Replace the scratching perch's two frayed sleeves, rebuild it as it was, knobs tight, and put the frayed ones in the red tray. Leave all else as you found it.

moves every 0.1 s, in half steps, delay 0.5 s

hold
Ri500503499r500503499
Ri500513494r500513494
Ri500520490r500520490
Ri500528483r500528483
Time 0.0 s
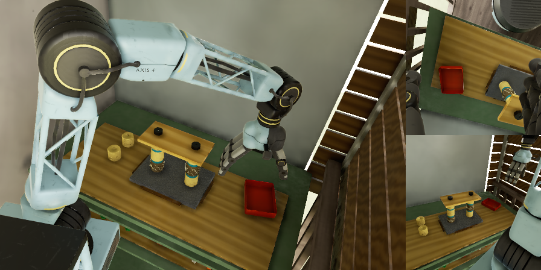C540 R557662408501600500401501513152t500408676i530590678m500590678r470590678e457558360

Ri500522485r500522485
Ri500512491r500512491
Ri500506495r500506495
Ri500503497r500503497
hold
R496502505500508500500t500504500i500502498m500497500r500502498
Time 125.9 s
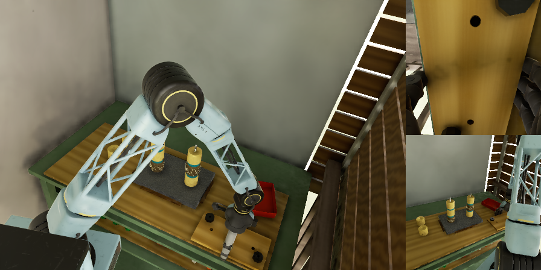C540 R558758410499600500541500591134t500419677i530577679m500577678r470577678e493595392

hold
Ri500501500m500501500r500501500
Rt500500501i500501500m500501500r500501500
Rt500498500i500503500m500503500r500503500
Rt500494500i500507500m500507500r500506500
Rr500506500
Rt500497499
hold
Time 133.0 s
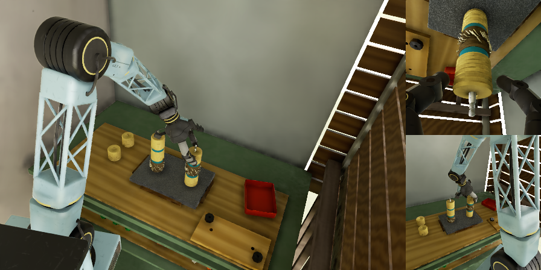C540 R516714476553585497505500600071t500452676i530625657m500546678r470625657e441578400

Rt500512500m500488500
Rt500504500m500498500
Rt500505498i500497503m500490497r500497503
Rt500511497i500493506m500479494r500493506
R500498500t500517495i500493506m500472491r500493506
R500488500i500492506m500474492r500492506
R500472500t500519495i500492506m500473492r500492506
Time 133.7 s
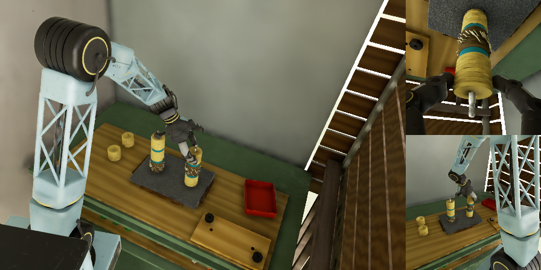C540 R516714476553585498505500600052t500461676i530625657m500537679r470625657e441578400

R500448500i500492506r500492506
R500426500i500492505r500492505
R500414500i500492505r500492505
R500412500i500492505r500492505
R506428501i500492505r500492505
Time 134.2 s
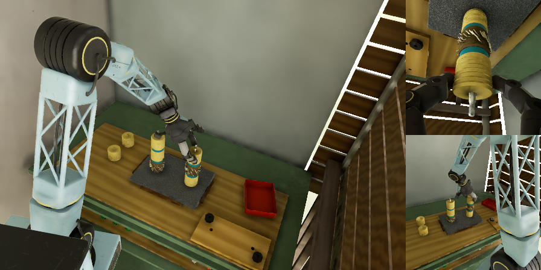C540 R516713476553585497505500600050t500462675i530616664m500535678r470616664e441578398

R512450503i500492504r500492504
R530482507499502498500
R547504512500504500500
R565532516500508500500i500496501r500496501
R577554519500510500500
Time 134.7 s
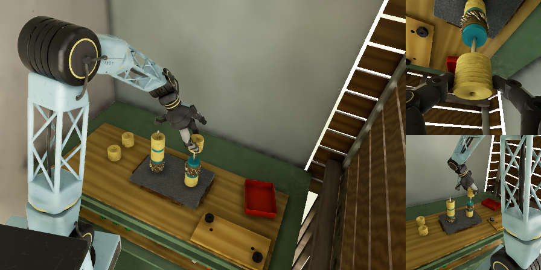C540 R516693476553585498505500600050t500462675i530604672m500535678r470604672e438574387

R581572521499512498500
R581580521502512499500
R576584520502512499500
R572590518502512499500e555548579
R566594518500514497500
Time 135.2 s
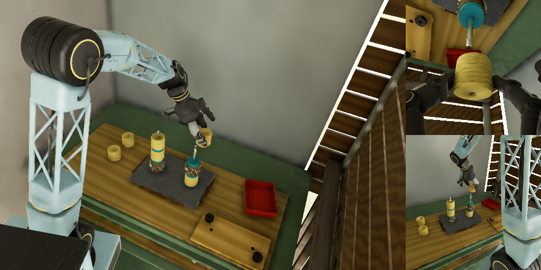C540 R527693478552585495509500600050t500462675i530595676m500535678r470595676e443577396

R562598516502514499500
R552602513502512499500
R547604512502512499500
R534602509502510499500
R523596507500508500500
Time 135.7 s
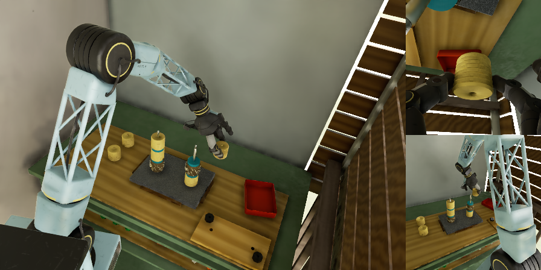C540 R547714483551585489520500598050t500462675i530594676m500535678r470594676e456589418

R511578502
R506560501
R500540500
R497528500
R497514500
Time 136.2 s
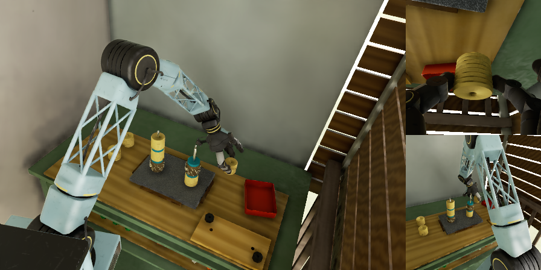C540 R559740486550585484531500595050t500462675i530594676m500535678r470594676e466605436

hold
hold
R500500500t500514497m500479495
R500502500t500505499m500493499
R500502500t500499500m500501500
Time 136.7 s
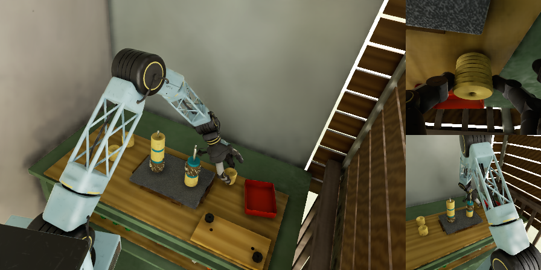C540 R560753487550585483532500595050t500462675i530594676m500535678r470594676e468611441

R500502500
R500502500t500499500
Rt500499500m500500499
R500498500t500497500i500504498m500503500r500504498
R500492500t500493500i500512494m500507500r500512494
R500480500t500489500i500516491m500510500r500516491
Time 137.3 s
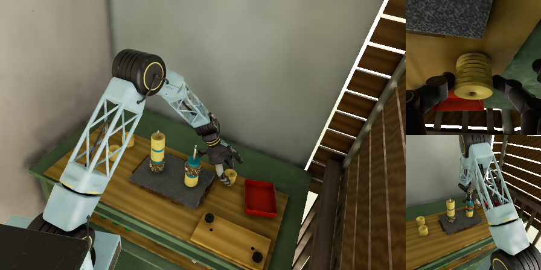C540 R560753487550585483532500595053t500461676i530594676m500537678r470594676e468611442

R500464500t500498500i500521488m500502500r500521488
R500442500t500500501i500514491m500500501r500514491e496468468
R497422500t500502500i500511492m500498500r500511492e492458456
R493412498500498500500i500507494r500508494e485454451
R484410495500496500500i500507495e478452449
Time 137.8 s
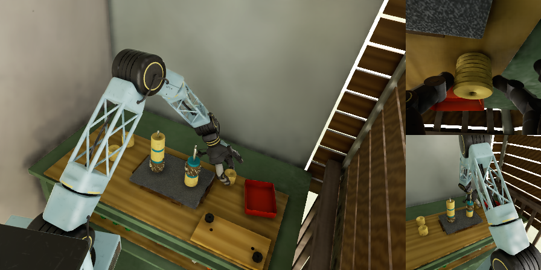C540 R560752487550585483532500595062t500456676i530601673m500541678r470601673e467610441

R463414491500492500500r500504497
R441420485500486500500
R421430479500482500500
R409440476500482500500i500502498
R402452474498484501500i500502498
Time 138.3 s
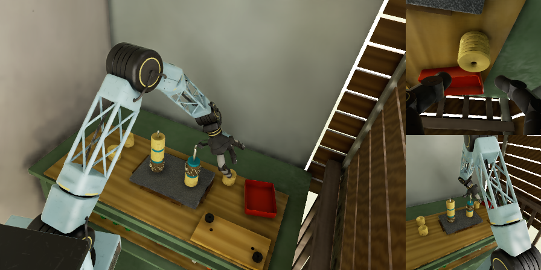C540 R559735486550585484530500595065t500454676i530622659m500543678r470622659e464600430

R398464475498484501500
R401478475498484501500
R405492477500486500500i500503497
R425506481498490501500
R448520487498494501500
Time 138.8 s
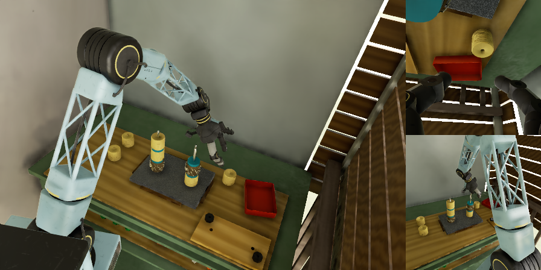C540 R541717482552585492517499598065t500455676i530623659m500543678r470625657e450585412

R475534494
R489542498
R497542500
R502536499
R502522499
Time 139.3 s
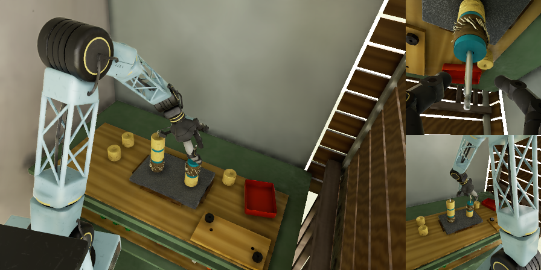C540 R518714476553585498505499600065t500454676i530623659m500543678r470625657e441579401

hold
hold
hold
Rt500503500i500502498m500497500
Rt500507500m500493500
